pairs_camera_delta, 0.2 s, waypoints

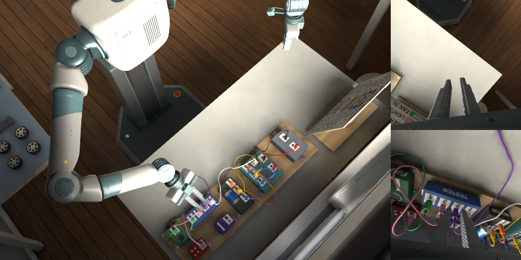R 27 293 1525, 55 58 60, 53 -80 29, 22. L 376 -356 1616, 7 39 92, 4 -92 38, 21. Base. Camera 1589, -7 -38 -92

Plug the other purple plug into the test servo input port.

R: position x=-23 y=-24 z=-32 rotation rx=-0.7 ry=+0.4 rz=-0.2 | L: position x=+0 y=+0 z=+0 rotation rx=+0.3 ry=+0.1 rz=-0.1 | base forward=+0 left=+0 turn_left=+0.0
